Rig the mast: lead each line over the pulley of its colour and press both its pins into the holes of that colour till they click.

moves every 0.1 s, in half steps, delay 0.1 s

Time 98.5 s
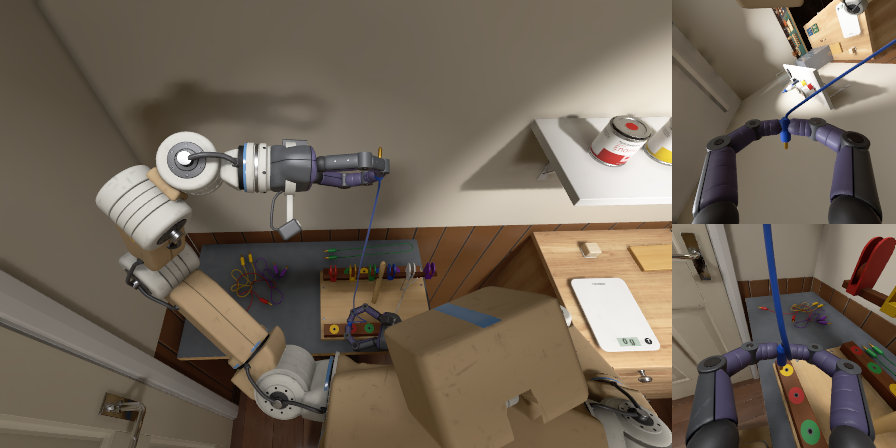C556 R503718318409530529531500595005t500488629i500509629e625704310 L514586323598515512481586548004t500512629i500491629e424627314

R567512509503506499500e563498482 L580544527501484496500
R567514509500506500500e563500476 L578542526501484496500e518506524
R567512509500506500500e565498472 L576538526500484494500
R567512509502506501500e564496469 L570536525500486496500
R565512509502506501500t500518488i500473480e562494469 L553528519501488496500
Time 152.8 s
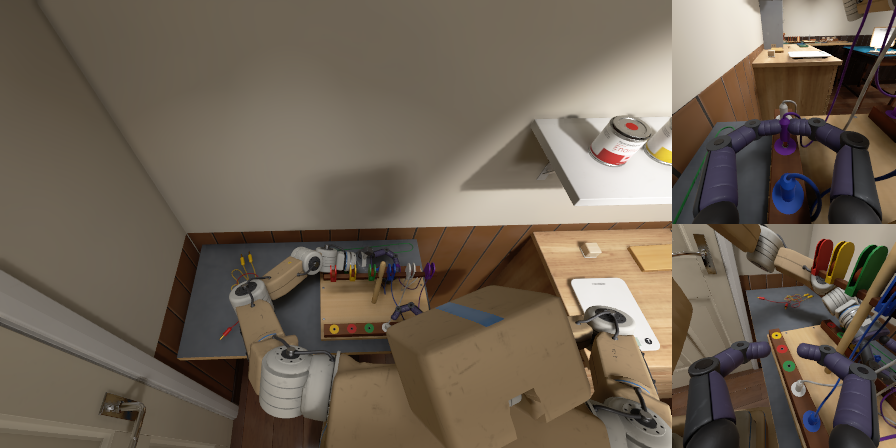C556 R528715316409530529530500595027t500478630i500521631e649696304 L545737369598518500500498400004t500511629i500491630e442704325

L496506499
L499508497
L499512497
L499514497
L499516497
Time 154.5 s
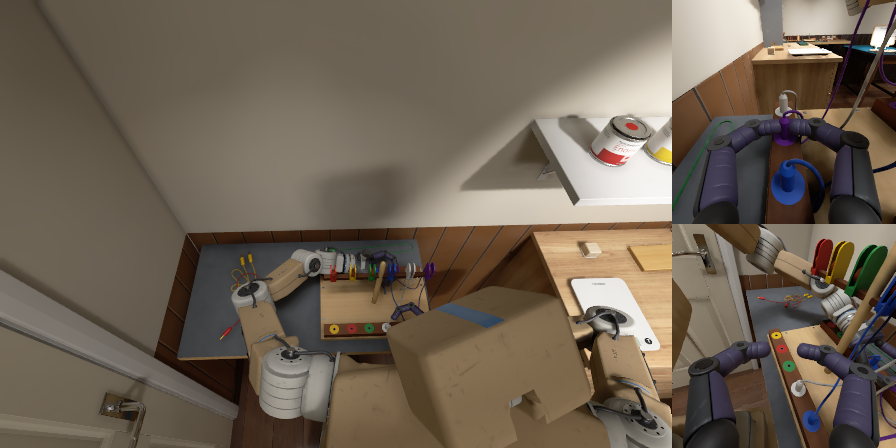C556 R528715316409530529530500595027t500478630i500521631e649696304 L544740369598517500500498400004t500511629i500491630e444705325

L501496498t500494496i500512491
L501494498t500506500i500495499
Lt500510502i500488501
Lt500511502i500486501
L501492496t500507501i500490501
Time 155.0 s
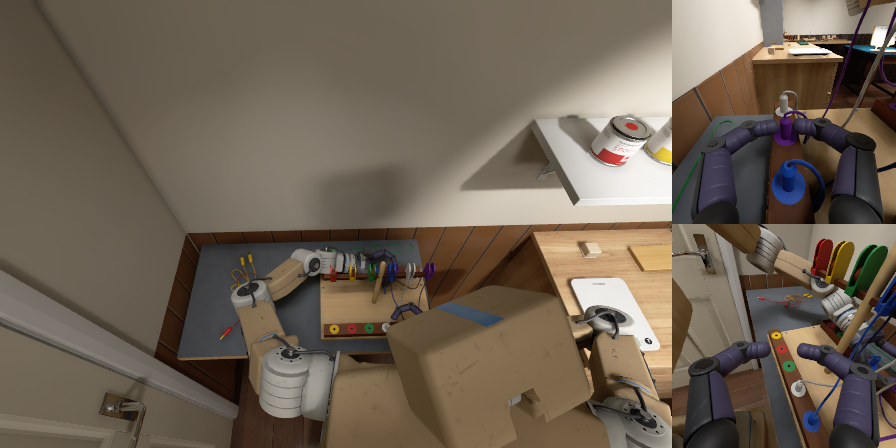C556 R528715316409530529530500595027t500478630i500521631e649696304 L544740369598518500500498400023t500521630i500481630e443705325

L493478497t500502500i500497501
L482462497
L464446499t500499500i500501500
L445440498
L417446497
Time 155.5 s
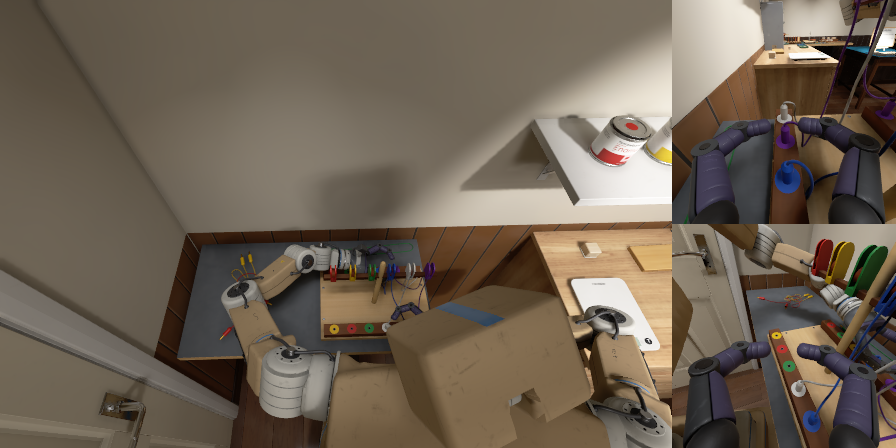C556 R528715316409530529530500595027t500478630i500521631e649696304 L537731369598518500500498400028t500523630i500478631e436700323

L395458499
L382478499
L373490499
L373498499
L375500500
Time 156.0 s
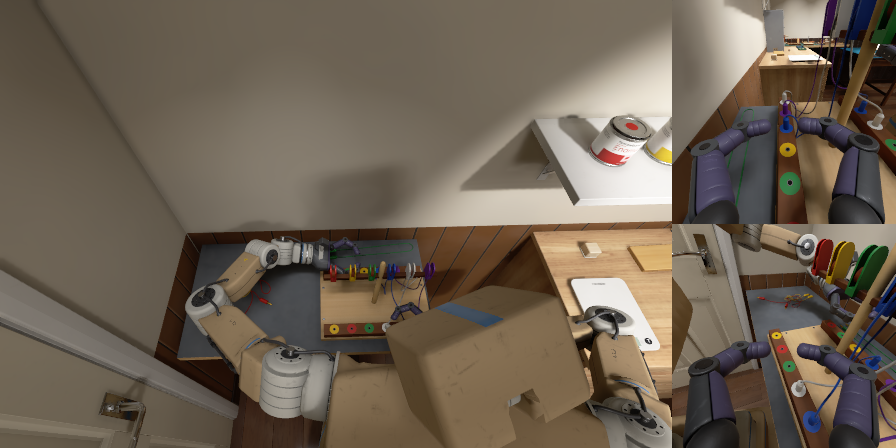C556 R528715316409530529530500595027t500478630i500521631e649696304 L507726369598518500500498400028t500522630i500478631e420691315

L374502502
L374504504504502501500
L376504509518498516500
L383502514533494530500e474438490
L393502516545496544500e471432482
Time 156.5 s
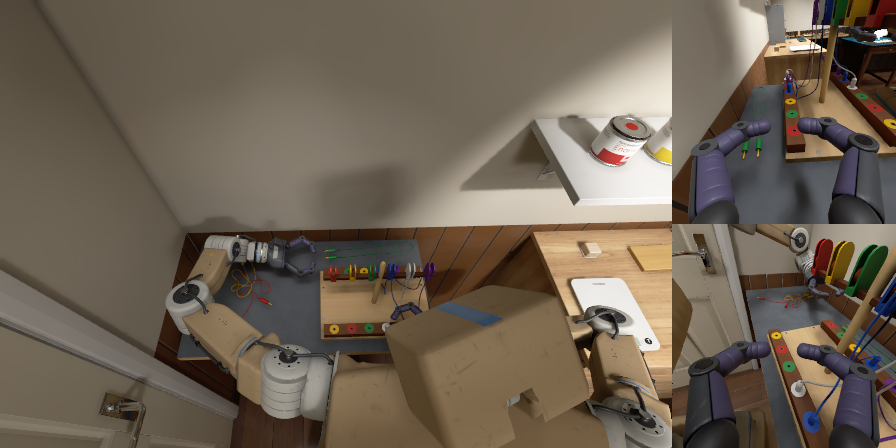C556 R528715316409530529530500595027t500478630i500521631e649696304 L474727372596528505502510401028t500522630i500478631e414678313

L403502517553502551500
L413502519555510556500
L422504519553516557500
L424504519549522560500
L426504518544528563500
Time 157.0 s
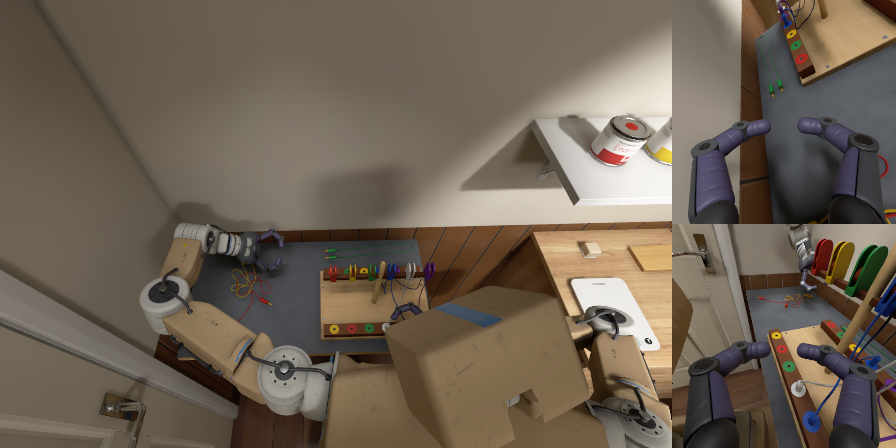C556 R528715316409530529530500595027t500478630i500521631e649696304 L448730378572567520473552419028t500522630i500478631e410665309

L430502520538534562500
L432502520531540564500
L431504522521542566500
L429506521513544570500
L432512520503542568500
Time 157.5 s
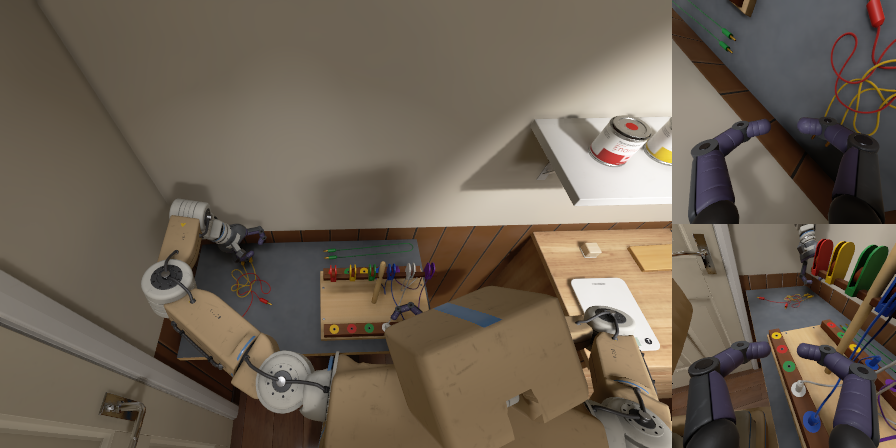C556 R528715316409530529530500595027t500478630i500521631e649696304 L430733383537591518426541446028t500522630i500478631e415657317

L436518520498540566500
L448528518493534555500
L460538514491526546500
L477540508493514528500
L492536503497506514500
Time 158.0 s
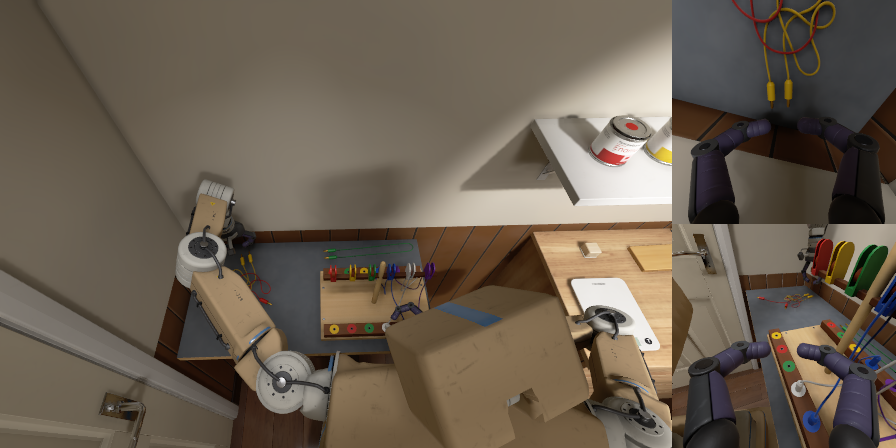C556 R528716316409530529530500595027t500478630i500521631e649696304 L415742387498600508405501469028t500522630i500478631e427656330

L501520498
hold
L503496497502500501500
hold
hold
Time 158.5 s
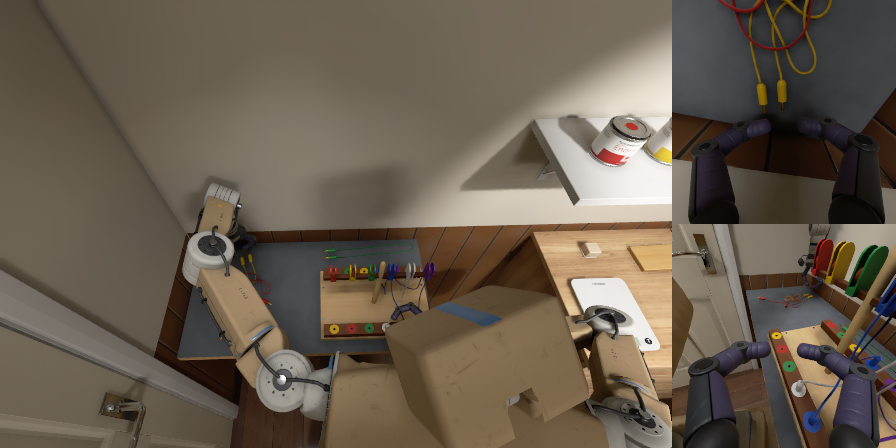C556 R528715316409530529530500595027t500478630i500521631e649696304 L415744387497600508405500469028t500522630i500478631e428658330

hold
hold
L504496495
L505496493
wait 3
L501508509
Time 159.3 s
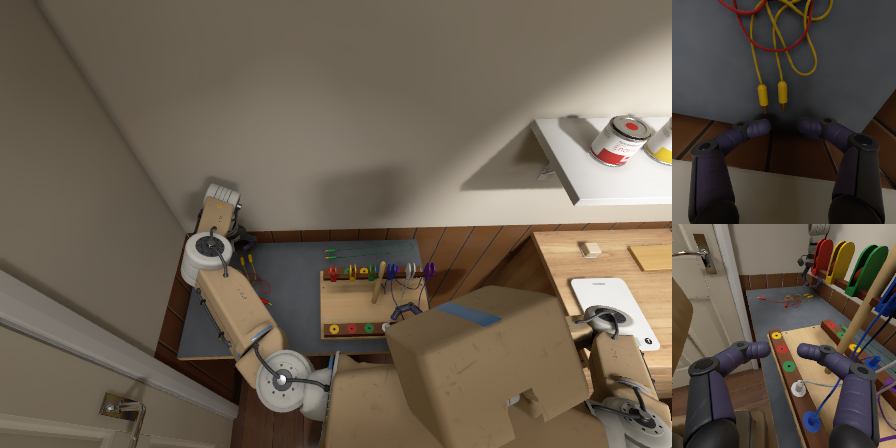C556 R528715316409530529530500595027t500478630i500521631e649696304 L415744387497600508405500469028t500522630i500478631e427657330

L496520520
L496532520
L497536514
R501498496501498503500 L502532494
L508524475
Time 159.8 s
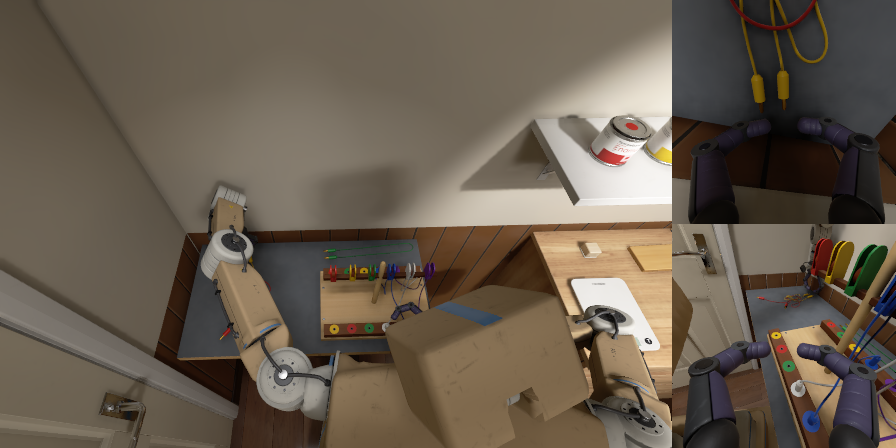C556 R528716316409529528529500596027t500478630i500521631e649696304 L415753390497600508405500469028t500522630i500478631e435665335

R501498496500500500500 L512512459
L516500455
L517496451
L517496451
L517496453
